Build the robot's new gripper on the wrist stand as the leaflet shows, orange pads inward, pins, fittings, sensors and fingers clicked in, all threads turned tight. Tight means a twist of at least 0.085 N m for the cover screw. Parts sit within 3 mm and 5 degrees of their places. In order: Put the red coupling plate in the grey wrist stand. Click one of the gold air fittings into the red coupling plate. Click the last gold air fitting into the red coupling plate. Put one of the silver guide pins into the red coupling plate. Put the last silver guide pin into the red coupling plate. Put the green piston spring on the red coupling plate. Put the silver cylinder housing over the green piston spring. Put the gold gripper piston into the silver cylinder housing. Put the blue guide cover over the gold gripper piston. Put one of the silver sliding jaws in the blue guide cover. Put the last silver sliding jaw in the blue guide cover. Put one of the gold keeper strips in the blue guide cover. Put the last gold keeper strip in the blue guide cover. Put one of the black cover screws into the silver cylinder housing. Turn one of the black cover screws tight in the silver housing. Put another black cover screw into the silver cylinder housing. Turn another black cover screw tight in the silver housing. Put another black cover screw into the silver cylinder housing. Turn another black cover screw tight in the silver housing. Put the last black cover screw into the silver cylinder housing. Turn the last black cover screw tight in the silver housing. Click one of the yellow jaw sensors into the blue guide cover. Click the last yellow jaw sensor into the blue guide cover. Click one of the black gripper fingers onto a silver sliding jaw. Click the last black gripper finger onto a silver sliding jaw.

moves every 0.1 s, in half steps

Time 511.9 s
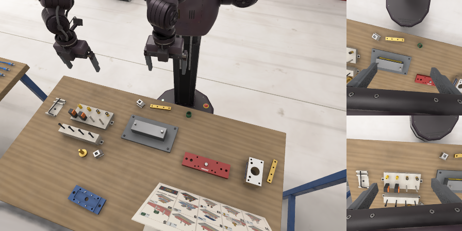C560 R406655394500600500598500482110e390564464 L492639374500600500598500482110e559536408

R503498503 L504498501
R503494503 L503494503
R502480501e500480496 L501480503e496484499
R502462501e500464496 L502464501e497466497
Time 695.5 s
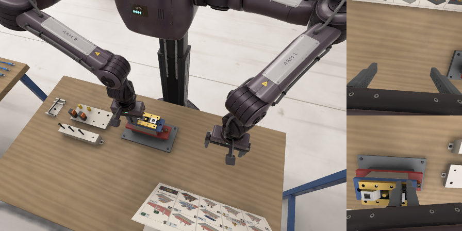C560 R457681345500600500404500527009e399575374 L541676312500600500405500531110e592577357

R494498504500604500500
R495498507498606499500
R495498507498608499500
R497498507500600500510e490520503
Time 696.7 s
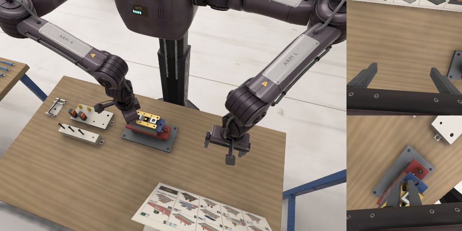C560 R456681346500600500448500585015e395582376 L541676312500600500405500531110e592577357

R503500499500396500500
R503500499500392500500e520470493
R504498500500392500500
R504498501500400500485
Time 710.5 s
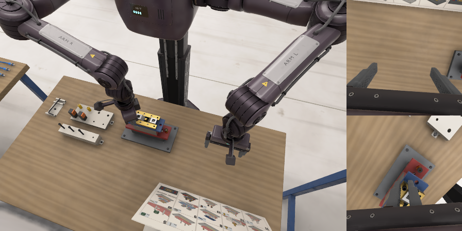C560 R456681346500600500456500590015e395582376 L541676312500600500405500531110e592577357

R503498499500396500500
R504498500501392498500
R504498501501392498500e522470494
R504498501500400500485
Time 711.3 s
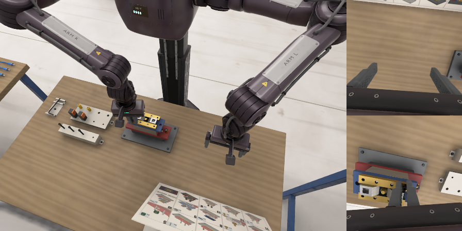C560 R457681345500600500400500502009e400573374 L541676312500600500405500531110e592577357

hold
R497500503498546499500
R494500504498592499500
R493500506500606500500
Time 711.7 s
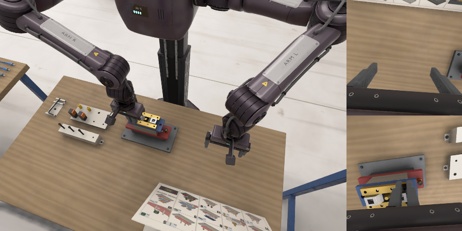C560 R456681345500600500411500545009e398577375 L541676312500600500405500531110e592577357

R495500507500608500500e486528503
R495498507500608500500e488522504
R497498507500598500510
R498498506500560500506
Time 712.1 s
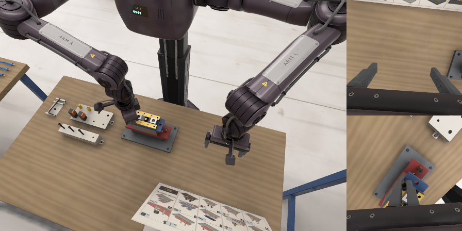C560 R455681346500600500466500594009e395582376 L541676312500600500405500531110e592577357

R499498504500522500500
hold
hold
R499500504
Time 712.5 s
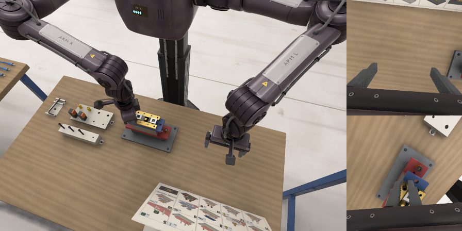C560 R456681346500600500470500596015e394583376 L541676312500600500405500531110e592577357

R499500504500492500500
R500500500500454500500
R501498498500412500500
R503498499500396500500e516470493
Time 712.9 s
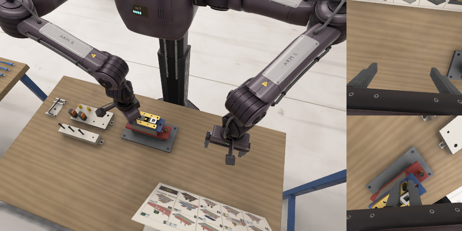C560 R456681346500600501431499573015e396581375 L541676312500600500405500531110e592577357

R504498500500394500500
R504498500501392498500
R504498501501400498485
R501498503498440499500
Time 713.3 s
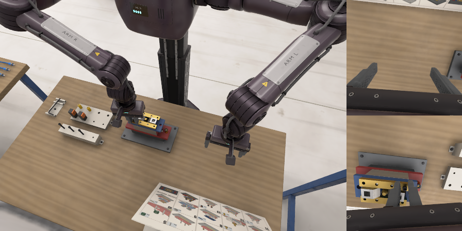C560 R457681345500600500400500506015e399575374 L541676312500600500405500531110e592577357

R499500502498480499500
hold
R499498504
hold
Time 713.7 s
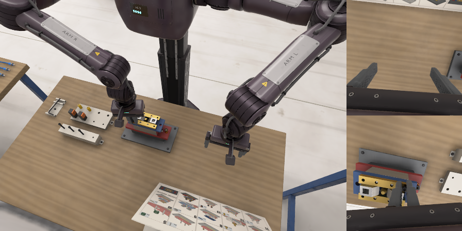C560 R457681345500600500400500502009e399574374 L541676312500600500405500531110e592577357

R499498504500508500500e507496498
R496498505500546500500
R496498505500586500500
R495498507500604500500
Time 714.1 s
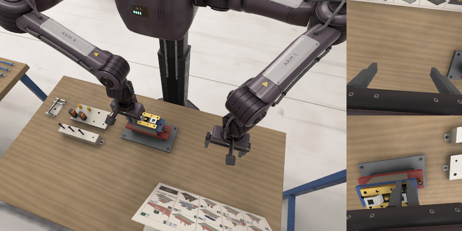C560 R456681345500600500411500545009e398577375 L541676312500600500405500531110e592577357

R495498507500608500500
R496498509500608500500e488528504
R497498507500600500510e488524504
R500498506500560500506e493516502
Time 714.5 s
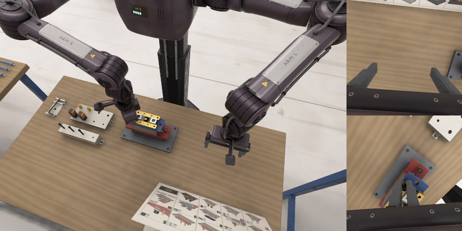C560 R455681346500600500467500594009e395583376 L541676312500600500405500531110e593577357

R500498504500520500500
hold
hold
hold
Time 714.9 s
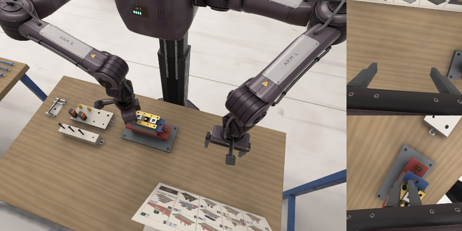C560 R456681346500600500470500595015e395584376 L541676312500600500405500531110e593577357

R497498503500492500500
R497498501500454500500
R501500498501414498500
R503500497501396498500e516470493
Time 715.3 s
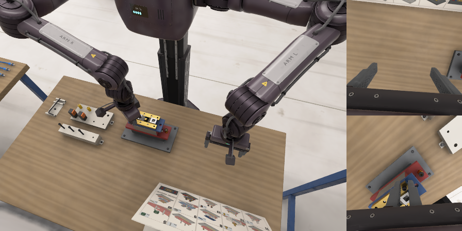C560 R456681346500600501432499573015e396582376 L541676312500600500405500531110e592577357

R504498500500392500500
R504498500500394500500
R504498501498402499485
R501498503498438499500
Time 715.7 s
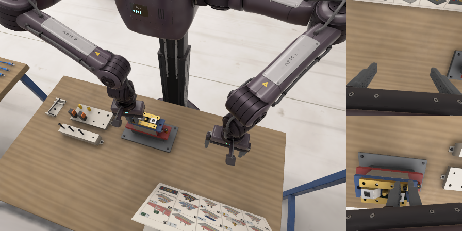C560 R457681345500600500400500506015e399575374 L541676312500600500405500531110e592577357

hold
hold
hold
hold
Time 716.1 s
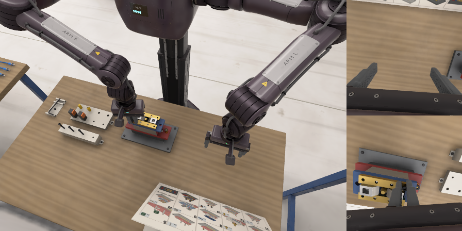C560 R457681345500600500400500503009e400574374 L541676312500600500405500531110e592577357

R499498502500508500500
R497498503500546500500e496512500
R494498504500586500500
R494498504500604500500
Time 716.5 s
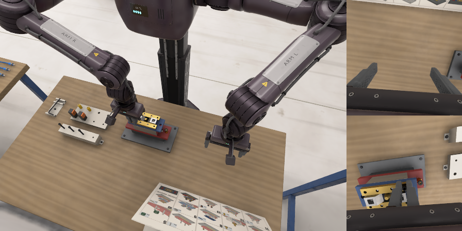C560 R456681346500600500411500546009e398577375 L541676312500600500405500531110e592577357

R493498506500606500500e488524504
R495498507498606499500
R495498507498600499510
R498498506500562500506
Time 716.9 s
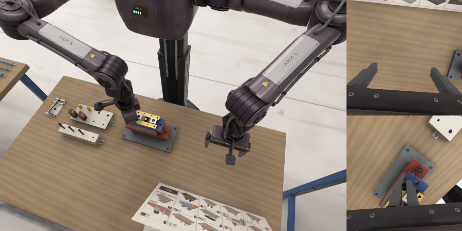C560 R456681346500600500467500594009e394583376 L541676312500600500405500531110e592577357

hold
R499498504500502500500
hold
hold
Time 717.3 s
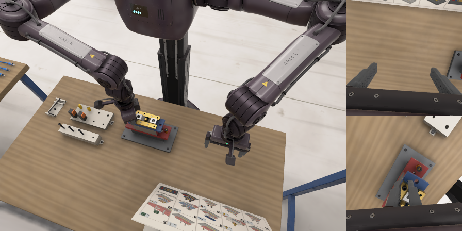C560 R456681346500600500470500595015e394584376 L541676312500600500405500531110e592577357

R499500502500492500500
R500500500500454500500
R501498498500414500500e516474493
R503498499500396500500
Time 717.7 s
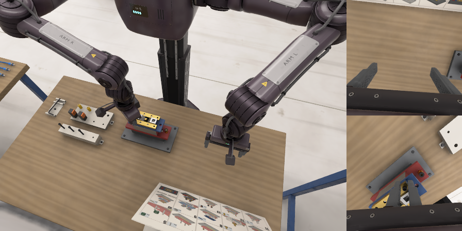C560 R456681346500600500432500573015e396581376 L541676312500600500405500531110e592577357

R504498500500392500500
R504498501500394500500
R504498501500402500485e519472495
R501498503501438498500
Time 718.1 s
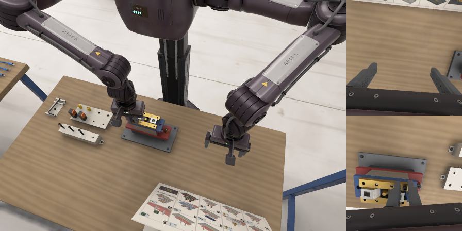C560 R457681345499600500400499506015e400575374 L541676312500600500405500531110e592577357

hold
R499500504500498500500
hold
hold
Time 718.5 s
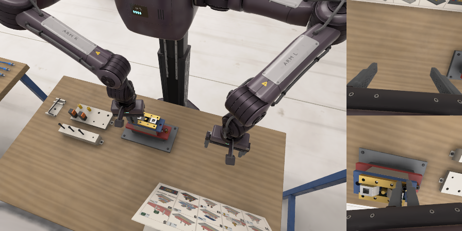C560 R457681345500600500400500502008e400574374 L541676312500600500405500531110e592577357

R499500504500508500500
R497500503500546500500
R494500504500586500500
R493500506498604499500e483528504
